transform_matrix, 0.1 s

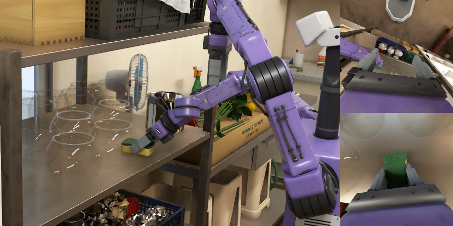R 618 -113 21, 73 -1 -68, -2 -100 0, 51. L 358 4 295, 0 0 -100, 0 100 0, 94. Camera 81 1527 607, 25 -93 -26, -96 -27 6
right matrix: 0.682 -0.021 0.731 0.618 -0.018 -1.000 -0.012 -0.113 0.731 -0.005 -0.683 0.021; gripper: 0.051
left matrix: -1.000 -0.001 0.002 0.358 -0.001 1.000 0.000 0.004 -0.002 0.000 -1.000 0.295; gripper: 0.094

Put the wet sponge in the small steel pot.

right matrix: 0.676 -0.064 0.735 0.616 -0.050 -0.998 -0.041 -0.118 0.736 -0.009 -0.677 0.043; gripper: 0.048
left matrix: -1.000 0.000 0.002 0.359 0.000 1.000 -0.001 0.004 -0.002 -0.001 -1.000 0.295
